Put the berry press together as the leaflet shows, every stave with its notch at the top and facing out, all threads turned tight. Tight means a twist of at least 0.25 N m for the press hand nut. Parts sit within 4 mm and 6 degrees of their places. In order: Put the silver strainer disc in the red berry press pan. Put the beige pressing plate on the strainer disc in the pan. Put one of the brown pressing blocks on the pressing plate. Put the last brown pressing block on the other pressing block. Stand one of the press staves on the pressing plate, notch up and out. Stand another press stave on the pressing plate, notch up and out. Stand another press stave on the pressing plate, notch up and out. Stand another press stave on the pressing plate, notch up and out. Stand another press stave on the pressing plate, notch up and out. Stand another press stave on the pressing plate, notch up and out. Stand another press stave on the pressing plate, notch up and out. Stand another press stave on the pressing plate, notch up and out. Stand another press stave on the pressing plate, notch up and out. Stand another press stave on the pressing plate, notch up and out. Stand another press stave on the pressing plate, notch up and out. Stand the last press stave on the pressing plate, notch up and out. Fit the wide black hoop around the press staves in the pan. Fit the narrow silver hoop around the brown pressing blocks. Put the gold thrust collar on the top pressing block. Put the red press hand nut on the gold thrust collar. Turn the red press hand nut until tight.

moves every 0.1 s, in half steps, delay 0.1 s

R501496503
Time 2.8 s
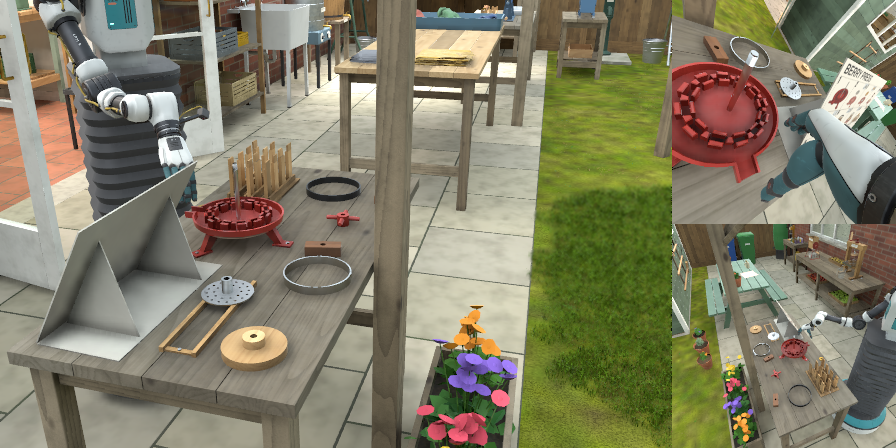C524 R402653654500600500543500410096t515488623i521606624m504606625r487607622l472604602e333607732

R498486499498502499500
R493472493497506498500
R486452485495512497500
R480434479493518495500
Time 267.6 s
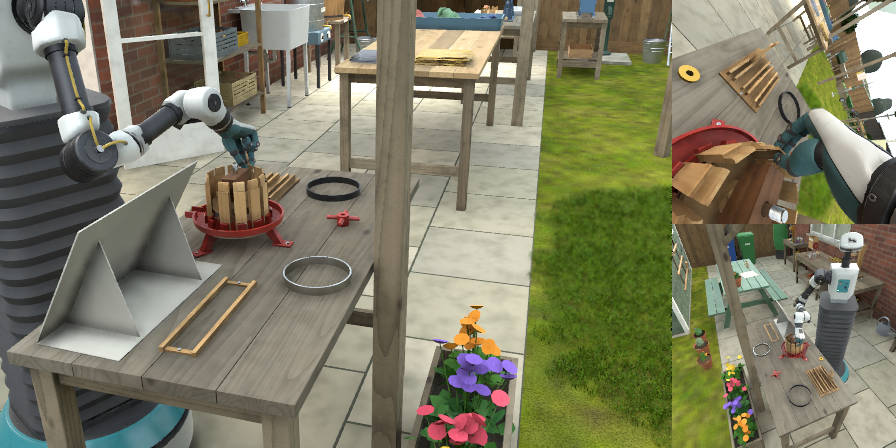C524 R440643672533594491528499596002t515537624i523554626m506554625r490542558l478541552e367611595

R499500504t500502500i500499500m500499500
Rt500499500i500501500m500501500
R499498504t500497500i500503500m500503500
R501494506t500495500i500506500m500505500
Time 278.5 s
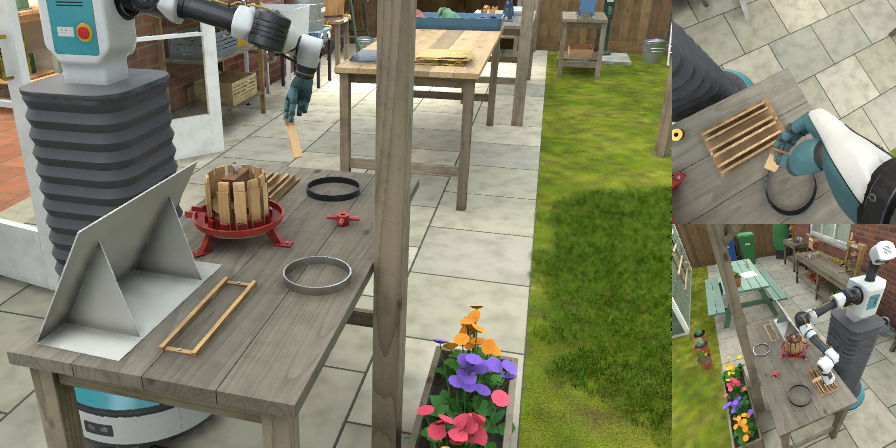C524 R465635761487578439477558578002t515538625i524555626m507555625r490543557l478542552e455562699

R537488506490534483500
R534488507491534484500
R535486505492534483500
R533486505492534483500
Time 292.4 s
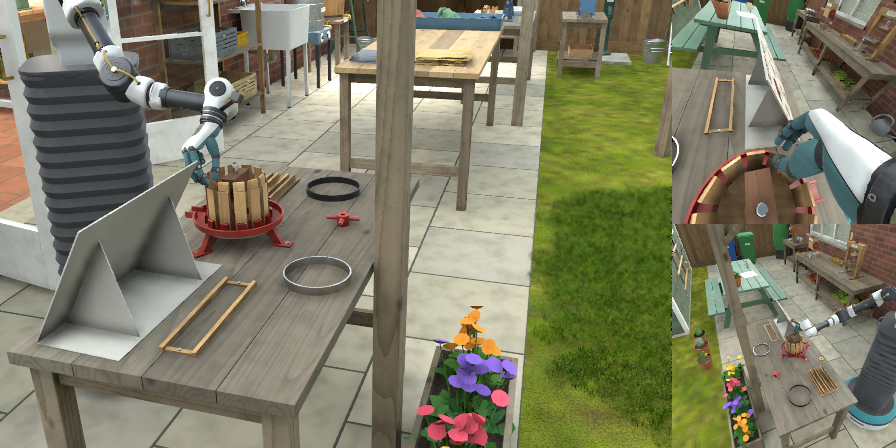C524 R421639642525592471425499433016t515532624i525563626m507562625r490541559l478540554e353592707

R496446499i499499500r500498503l501499504
R496462499t500501500m500499500r500500502
R497478501r500500502l500500502
Rl500500501
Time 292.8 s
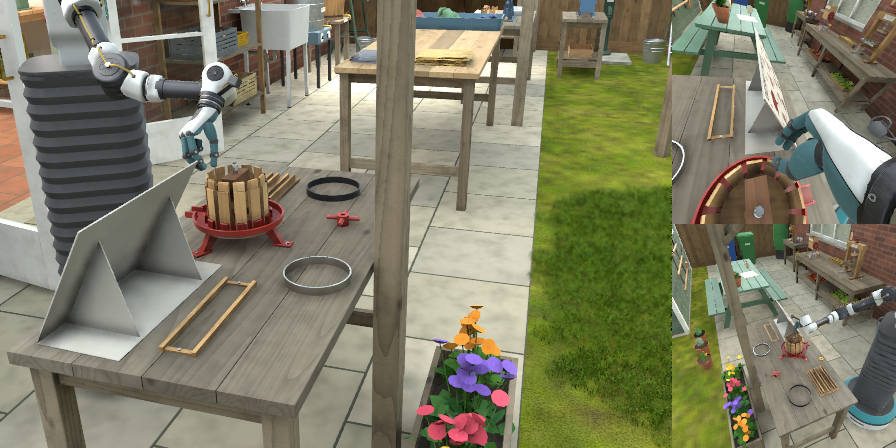C524 R420630642525592471425499433016t515531625i524562625m507562625r491539563l479539558e352589703

R498496503r500500502l500500501
Rr500501501
hold
Rt500497500i500504501m500502500r500501501
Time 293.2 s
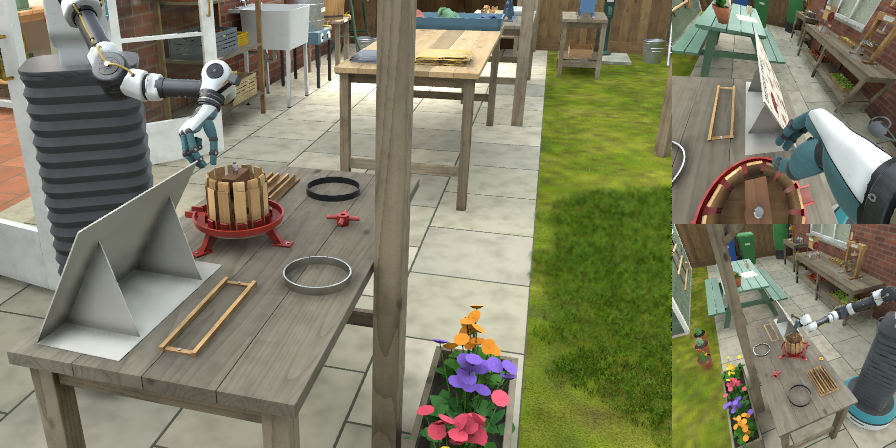C524 R420629641525592471425499434015t515532625i524562625m507562625r491539565l479539559e352589703

Rt499485502i500517503m500511502r499499509l500500502
Rt500470501i499533501m499521503r498506535l502497519
Rt501466499i498536498m498535501r496537554l498517543
Rt501470497i497525497m497534498r495563546l493552544
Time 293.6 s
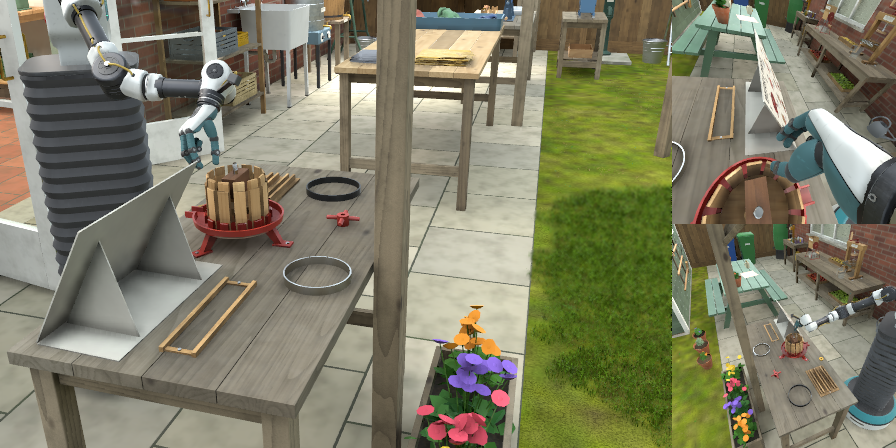C524 R420629641525592471425499434053t515512627i523585628m506576628r491539587l480536570e352589703

Rt500481496i498513497r497556523l490563525
Rt500490498i499506499m499511498r502535503l493549502
Rr502515498l500520494
Rt500499500l501508496
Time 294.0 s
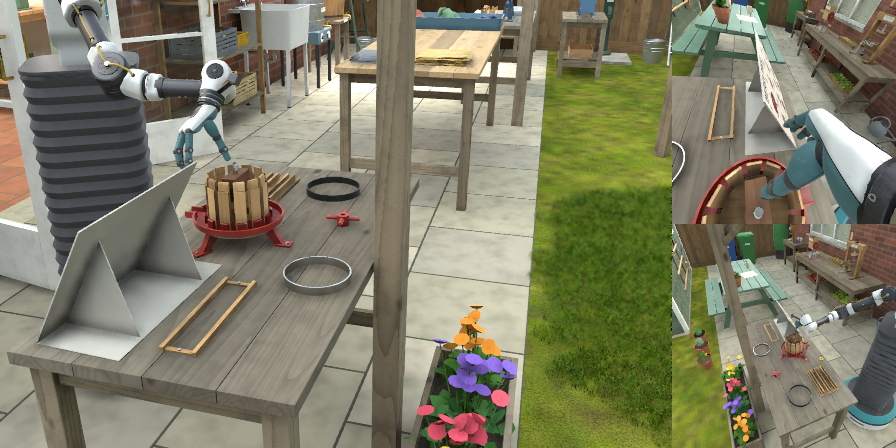C524 R420630641525592471425499434096t515488623i521604625m504605625r487602623l470599605e352589703

hold
hold
R498480503t500503501i500496501m500497500r500497500l500497502
R498466503t500511502i500483502m500488500r500488500l501491504
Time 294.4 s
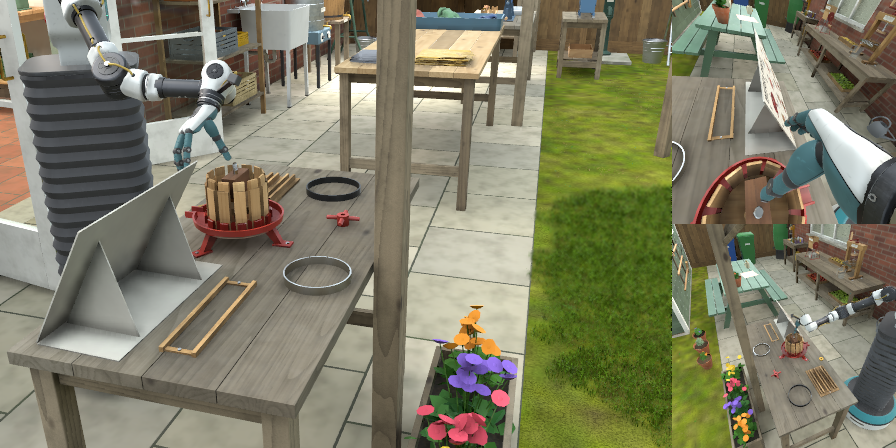C524 R420629642525592471425499434096t515488623i521606624m504606625r487607622l472604603e351588703

R497458501t500511501r500488500l501491504
R497462501t500513500i500487500m500489500r500489500l500493503
R499476502t500510500i500490500m500488500r500488500l500490503
R498490503t499511500i500490500m500488500r500488500l500481502
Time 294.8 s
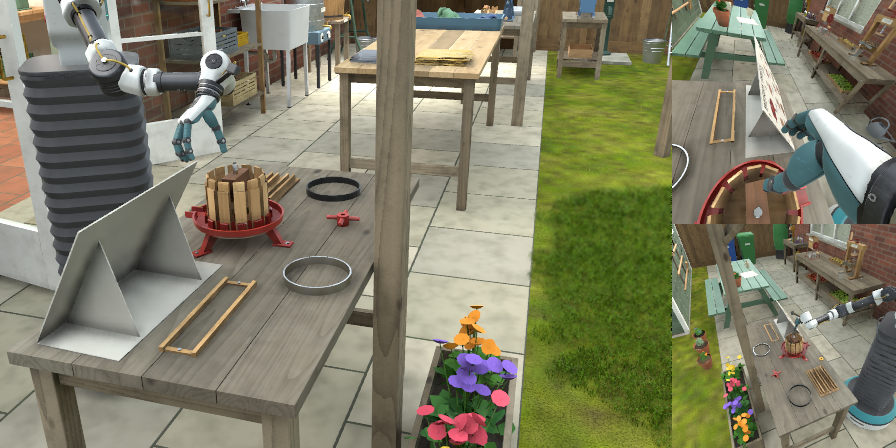C524 R420622641525592471425499434074t515502624i521588626m504593625r487593622l472594607e351586700

Rt500513500i500488500m500488500r500488500l500484501
Rt500511500i500489500m500488500r500488500l500488500
Rt500510500i500488500m500488500r500488500l500488500
Rt500509500i500487500m500488500r500488500l500489500 B500498503
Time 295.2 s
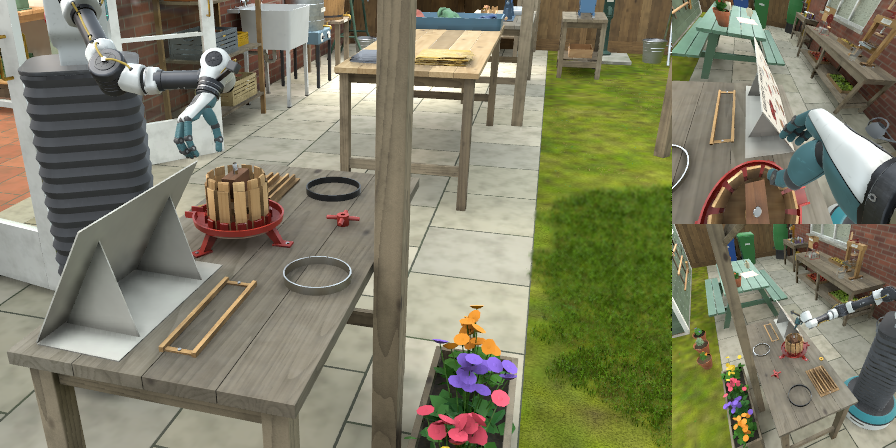C524 R420622641525592471425499434046t515515625i521574626m504577626r487578622l472575609e351586700

Rt500510500i500494500m500487500r500488500l500495500 B499493511
Rt500511500i500494500m500494500r500495500l500497500 B498488521
Rt500510500m500494500r500494500 B498482530
Rt500503499i500495499m500498499 B497477539
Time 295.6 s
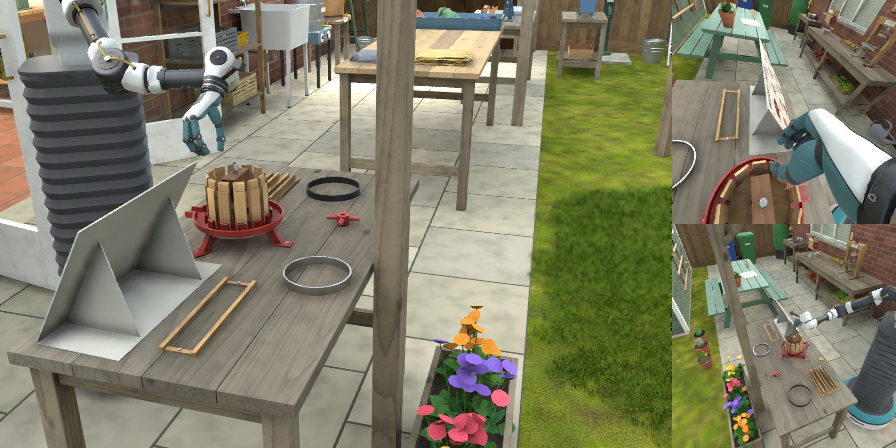C524 R427622643526592472428499430023t515527625i521565626m504565626r487566622l472566609e357586698

Rt500502500i500498500m500498500 B497472547
Rt500501500 B497468554
Rt500502500i500501500 B497464559
B496461565
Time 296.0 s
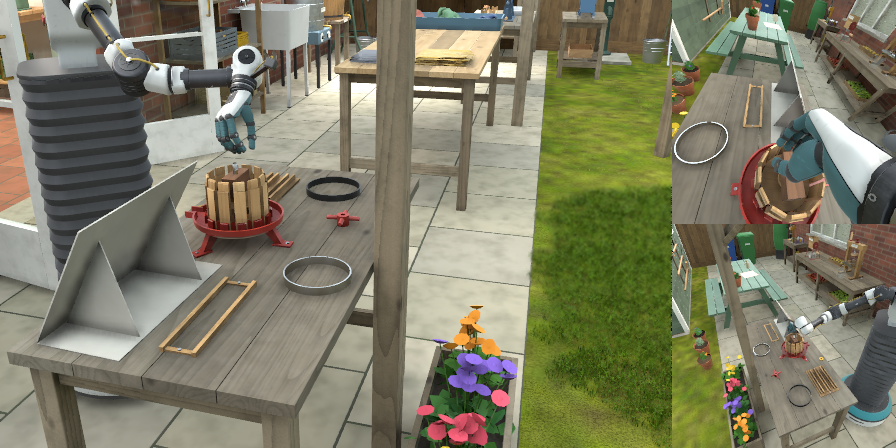C524 R450622650530592476439499421017t515530625i521562626m504563626r487563622l472565609e375586695

B496458570
B496456573
B496456573
B496456573
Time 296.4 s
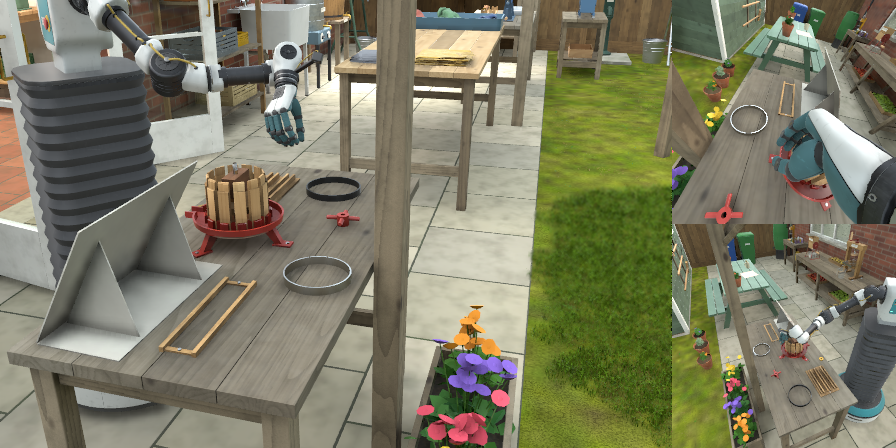C524 R482622667534592483457499410016t515531624i521562625m504563626r487563622l472565609e399586695

B497457573
B497457572
B497460567
B496462564
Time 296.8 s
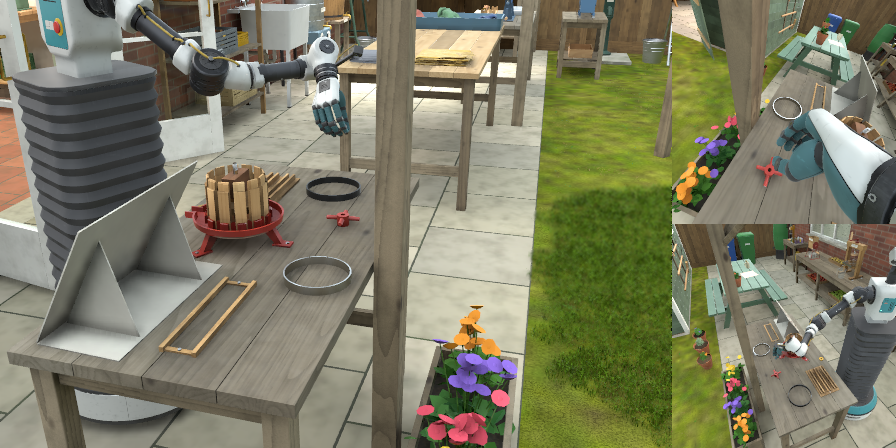C524 R511622691537592490477499403016t515531624i521562625m504563626r487563622l472565609e423586700

B496466558
B497469552
B497473545
B498479536
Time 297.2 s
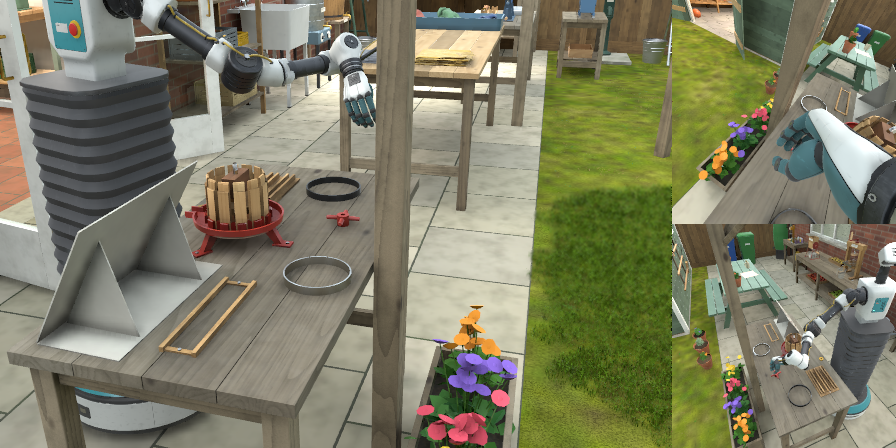C524 R529622713538592497494499400016t515531624i521562625m504563626r487563622l472565609e440586707

B498484528
B499489519
B499494509
hold
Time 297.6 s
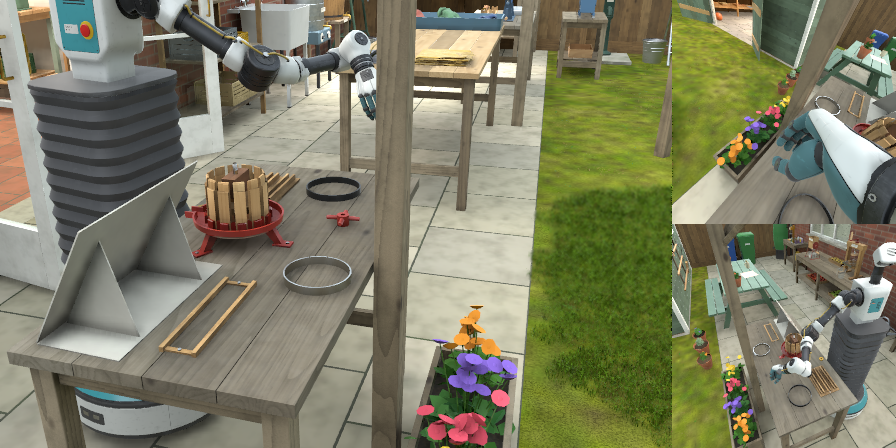C524 R536622724538592499501499400016t515531624i521562625m504563626r487563622l472565609e446586710

hold
hold
hold
hold
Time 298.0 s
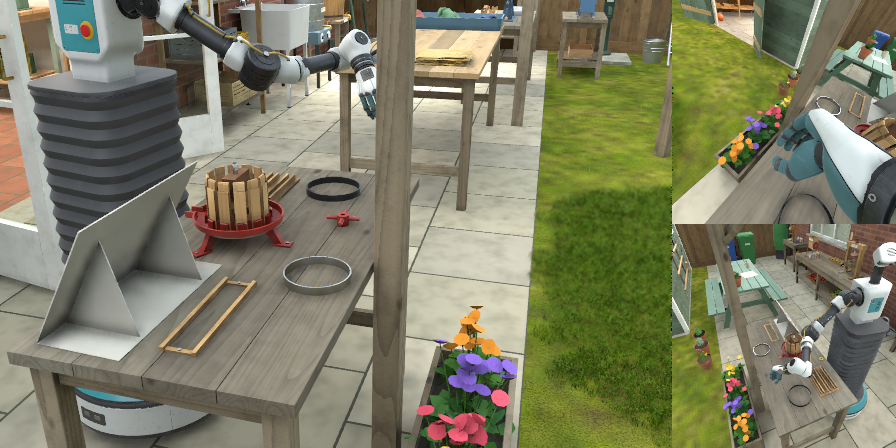C524 R536622724538592499501499400016t515531624i521562625m504563626r487563622l472565609e446586710

hold
hold
hold
R493500503501492503500
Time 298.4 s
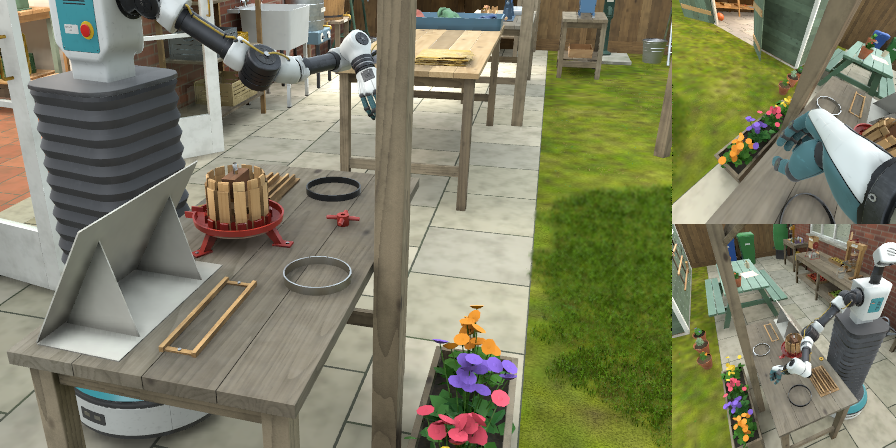C524 R536622724538592500501499400016t515531624i521562625m504563626r487563622l472565609e446586711

R490506508499482504500
R486512510501472506500
R484516513502466508500
R484516513500462510500
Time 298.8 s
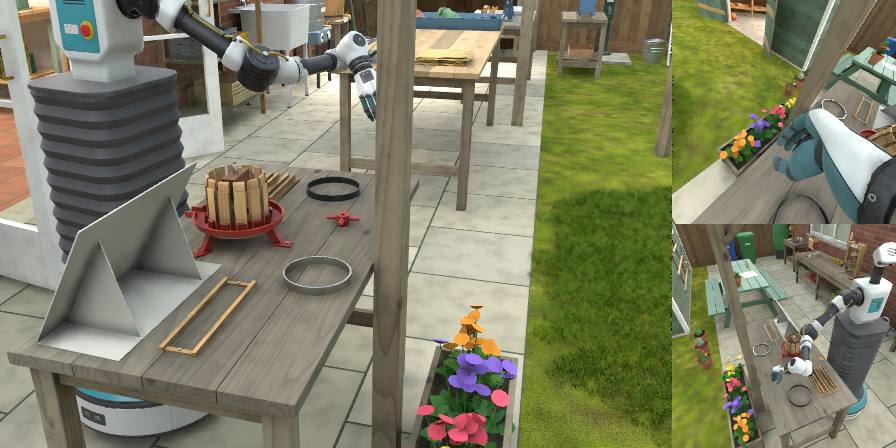C524 R534625726535594505516500401016t515531624i521562625m504563626r487563622l472565609e445584702

R483516515500460510500
R483516515502460508500
R484518516502462508500
R484518516500462510500
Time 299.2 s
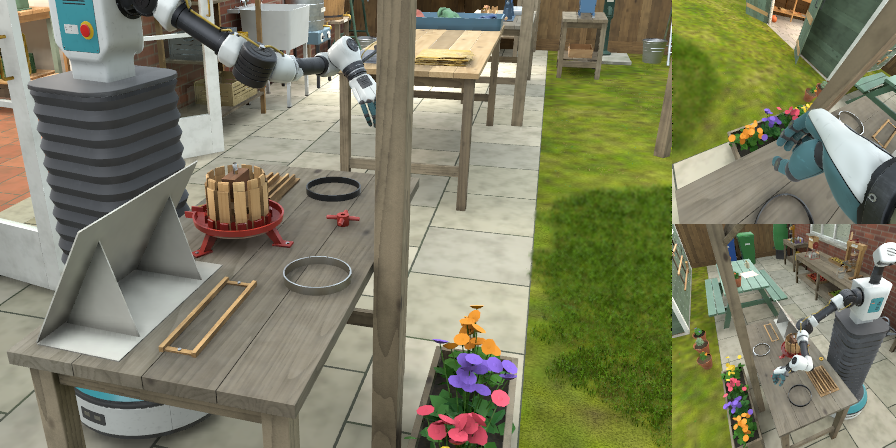C524 R531629729526596514543502410016t515531624i521562625m504563626r487563622l472565609e445578691

R484518516500460510500
R486516517500460510500
R486516517500462510500
R486516517499462509500
